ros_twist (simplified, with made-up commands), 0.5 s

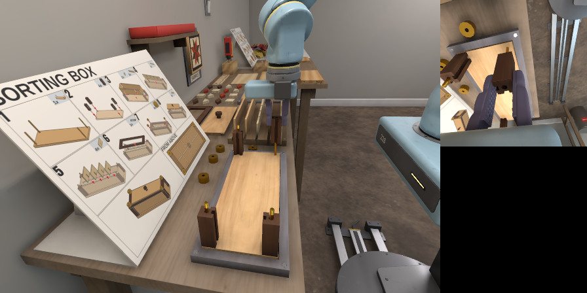R 436 50 94, -1 0 -100, -100 0 1, 21. Base. Camera 443 574 297, 23 -86 -46, -97 -22 -7

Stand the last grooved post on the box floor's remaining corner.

twist: {linear: {x: 0.000, y: 0.000, z: -0.067}, angular: {x: 0.00, y: -0.01, z: 0.00}}
gripper: {position: 0.000}
cmd_vel: {linear: {x: 0.000, y: 0.000}, angular: {z: 0.000}}
